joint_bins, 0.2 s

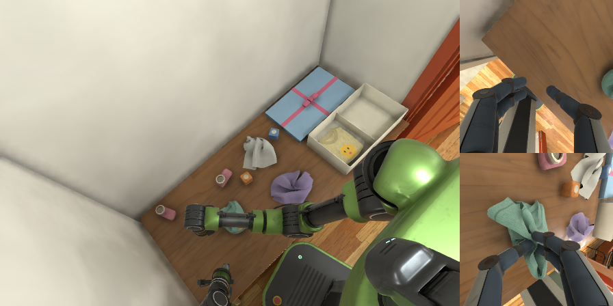R joints -31 21 85 4 -102 137, 499 -24 112, -15 -55 -82, -21 -80 57, 0, tips 0 -13 143, 12 1 145, -12 1 146. L joints 1 -22 131 34 -88 125, 348 162 111, 0 0 -100, 50 -87 0, 31, tips 0 25 145, 12 -23 146, -12 -23 146. Torso joints 635. Base. Camera 185 80 1257, 35 -29 -89, -83 -54 -15

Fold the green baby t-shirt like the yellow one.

121 139 102 121 137 133 0 128 128 128 128 128 128 128 128 128 128 127 129 128 129 128 63 128 128 128 128 128 128 128 128 128 128 128 128 128
